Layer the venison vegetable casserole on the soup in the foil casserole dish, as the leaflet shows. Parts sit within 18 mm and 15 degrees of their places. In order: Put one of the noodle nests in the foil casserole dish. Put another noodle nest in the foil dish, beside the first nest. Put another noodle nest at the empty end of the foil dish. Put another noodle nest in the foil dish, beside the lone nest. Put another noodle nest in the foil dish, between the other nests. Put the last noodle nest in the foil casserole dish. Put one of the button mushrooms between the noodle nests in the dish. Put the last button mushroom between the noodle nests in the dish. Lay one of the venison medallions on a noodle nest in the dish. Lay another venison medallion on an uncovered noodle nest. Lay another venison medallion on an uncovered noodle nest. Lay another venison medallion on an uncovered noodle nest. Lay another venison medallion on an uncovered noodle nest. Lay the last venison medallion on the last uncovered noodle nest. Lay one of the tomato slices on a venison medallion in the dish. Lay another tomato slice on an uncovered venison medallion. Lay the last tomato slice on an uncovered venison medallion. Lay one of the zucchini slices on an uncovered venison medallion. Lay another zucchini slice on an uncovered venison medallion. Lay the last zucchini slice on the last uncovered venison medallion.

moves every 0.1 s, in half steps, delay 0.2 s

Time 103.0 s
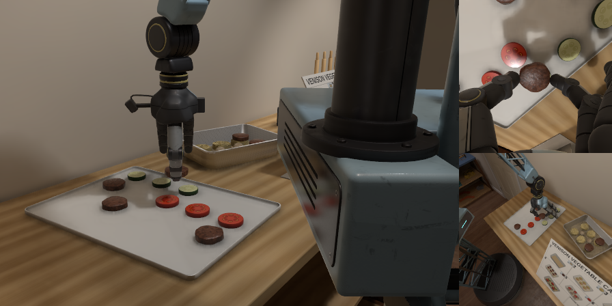C518 R471580477500600503490497599048t500463675i530609669m500534678r470609669e516415429

R551492597502516500500
R551490597502518500500
R551490597502518500500
R551490599502518500500
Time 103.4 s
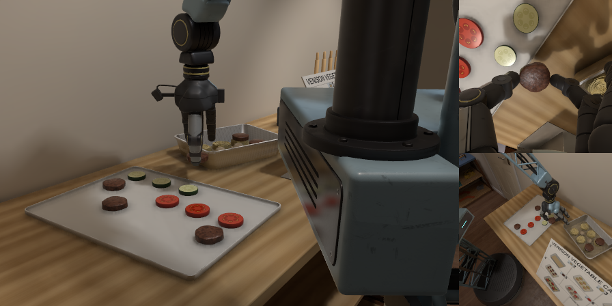C518 R482578497500600504502496600048t500463675i530609669m500534678r470609669e524418437

R551492599502516502500
R551492597502518502500
R553490597502518500500
R551492597502518500500
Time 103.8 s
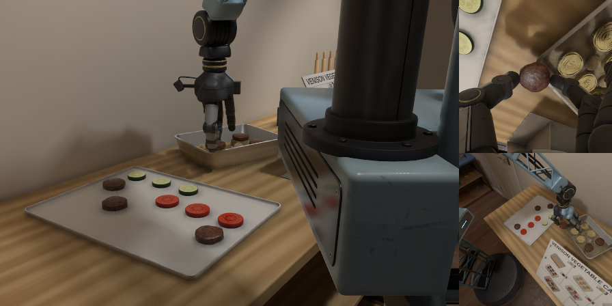C518 R492576517501600504515496599048t500463675i530609669m500534678r470609669e531423444

R548494596504516499500
R545504582504514499500
R535508564502512500500
R520508536
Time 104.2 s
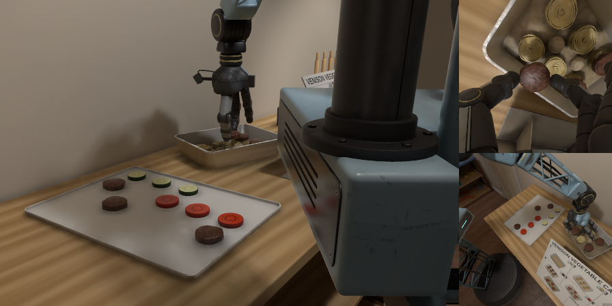C518 R502575537502600505527495596048t500463675i530609669m500534678r470609669e535431452

R507504515
hold
hold
R500518498
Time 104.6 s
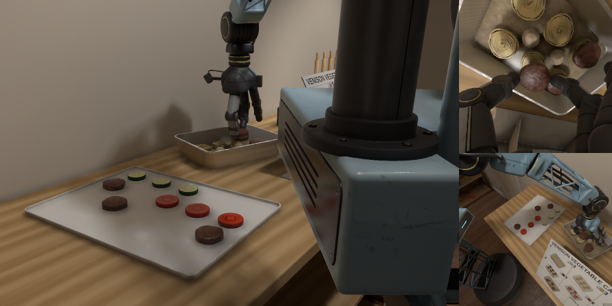C518 R507576546502600505532495594048t500463675i530609669m500534678r470609669e537437456

R500536498
R500548498
R498542500
R500530500
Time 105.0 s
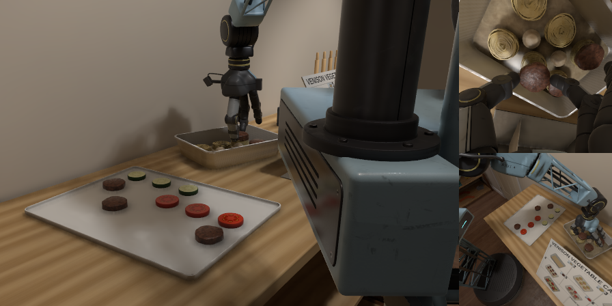C518 R507580546502600505532494594048t500463675i530609669m500534678r470609669e537439457

R500518498
R502508500
R500502500
hold
